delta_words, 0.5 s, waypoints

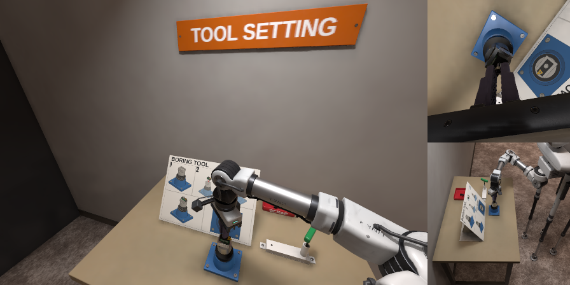R 34 480 361, 0 100 0, -43 0 90, 9. Base. Camera 636, 0 41 91, 100 0 0

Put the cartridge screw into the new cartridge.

R down 13 away 1 cw 3 close 9 B499500500
